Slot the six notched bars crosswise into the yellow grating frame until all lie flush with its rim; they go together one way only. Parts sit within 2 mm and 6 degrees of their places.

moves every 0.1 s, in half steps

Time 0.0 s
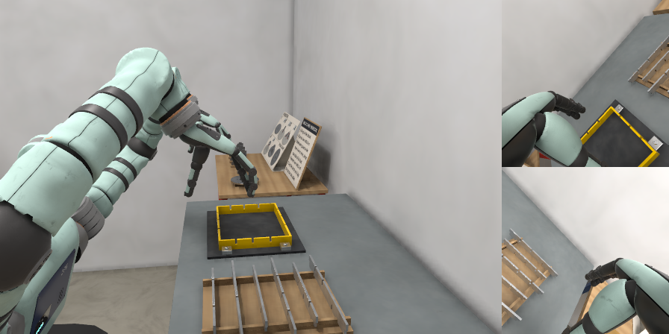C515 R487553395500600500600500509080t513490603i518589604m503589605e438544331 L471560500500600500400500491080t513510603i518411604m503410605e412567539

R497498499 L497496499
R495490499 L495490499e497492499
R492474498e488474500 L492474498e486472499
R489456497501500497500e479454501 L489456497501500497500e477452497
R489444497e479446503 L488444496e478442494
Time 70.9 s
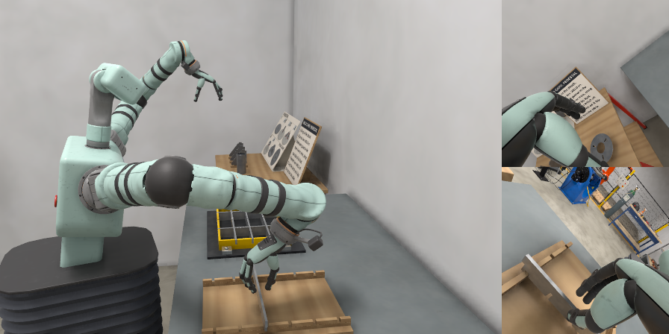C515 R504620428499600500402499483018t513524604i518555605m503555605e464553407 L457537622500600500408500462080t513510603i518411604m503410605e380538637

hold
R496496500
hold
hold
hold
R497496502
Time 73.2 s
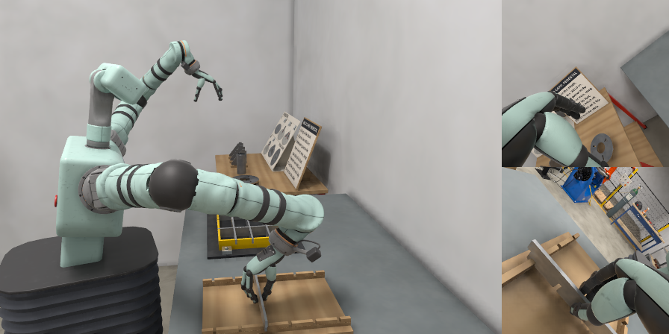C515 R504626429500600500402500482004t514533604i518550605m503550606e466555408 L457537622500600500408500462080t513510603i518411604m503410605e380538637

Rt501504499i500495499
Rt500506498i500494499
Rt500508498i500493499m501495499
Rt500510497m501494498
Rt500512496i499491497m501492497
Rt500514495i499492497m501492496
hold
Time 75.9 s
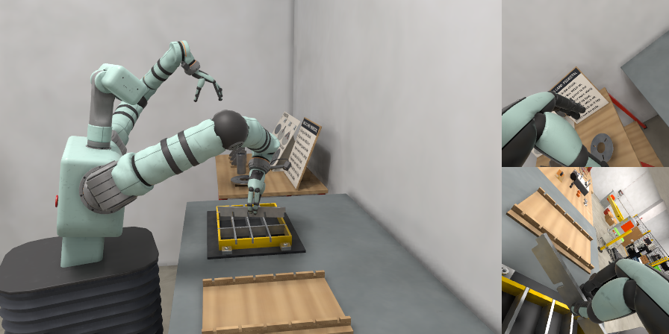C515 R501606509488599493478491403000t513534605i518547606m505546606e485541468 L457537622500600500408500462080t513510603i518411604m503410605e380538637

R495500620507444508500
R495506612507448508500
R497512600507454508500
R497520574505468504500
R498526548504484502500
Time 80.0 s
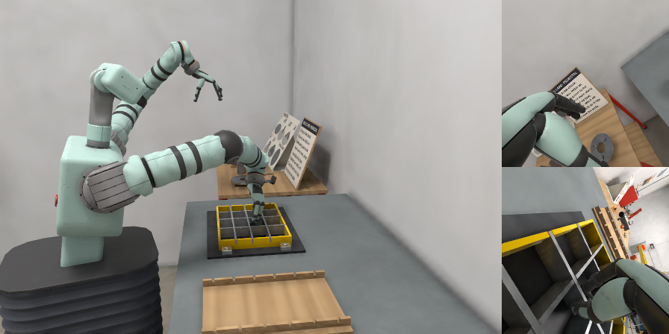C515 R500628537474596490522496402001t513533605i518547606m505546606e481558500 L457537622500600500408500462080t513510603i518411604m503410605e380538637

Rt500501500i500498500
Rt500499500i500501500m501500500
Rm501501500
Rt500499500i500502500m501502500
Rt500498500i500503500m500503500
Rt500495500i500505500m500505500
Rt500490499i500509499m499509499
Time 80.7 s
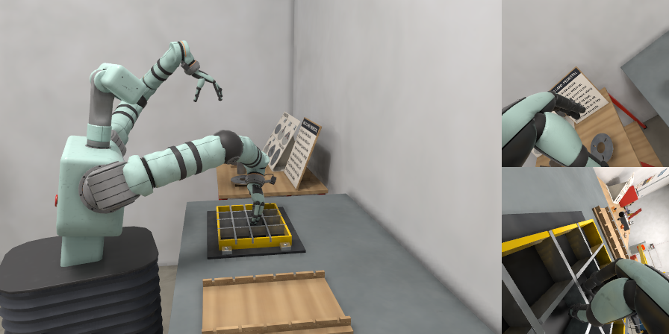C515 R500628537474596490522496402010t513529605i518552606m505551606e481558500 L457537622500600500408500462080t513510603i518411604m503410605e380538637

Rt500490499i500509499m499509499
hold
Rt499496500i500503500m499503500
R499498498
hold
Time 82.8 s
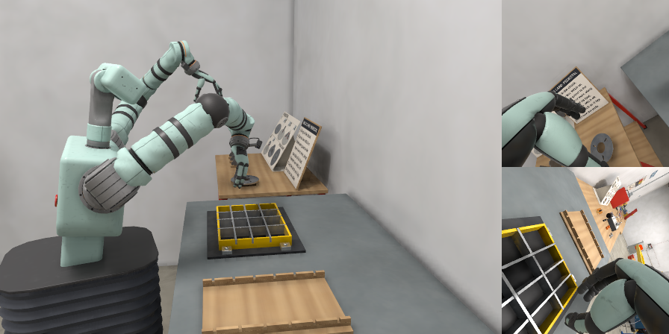C515 R487595535474596490522496402027t512519604i518559605m504559605e473533495 L457537622500600500408500462080t513510603i518411604m503410605e380538637

hold
R497498495
R498498492
hold
hold
hold
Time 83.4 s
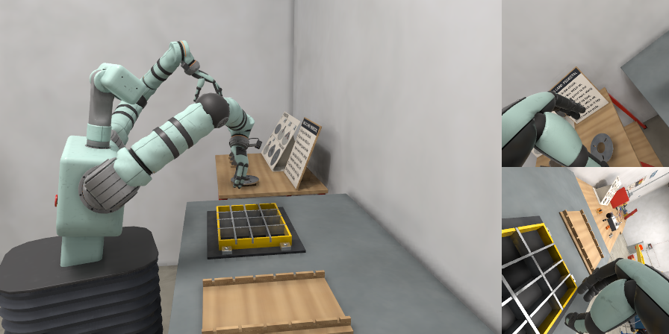C515 R487595534474596490522496402027t512519604i518559605m504559605e473533494 L457537622500600500408500462080t513510603i518411604m503410605e380538637

hold
hold
hold
hold
hold
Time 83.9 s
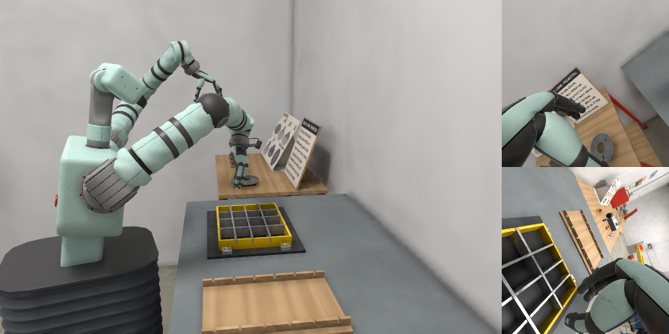C515 R487595535474596490522496402027t512519604i518559605m504559605e473533494 L457537622500600500408500462080t513510603i518411604m503410605e380538637

done
